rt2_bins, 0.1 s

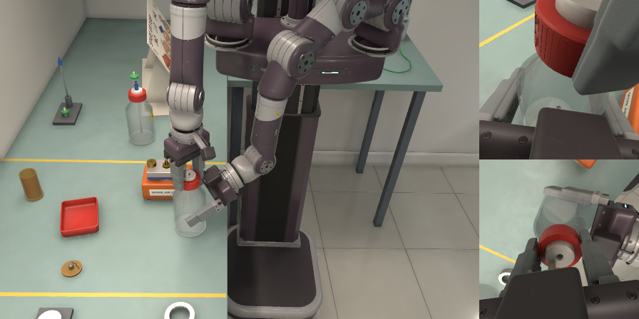R 379 -269 163, 0 -1 -100, -72 69 0, 50. L 386 -282 71, 43 -82 -38, -88 -47 1, 84. Base. Camera 1201 -173 888, -78 2 -63, -1 100 4

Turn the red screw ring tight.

0 128 128 128 128 128 129 75 128 128 128 128 128 128 56 128 128 128
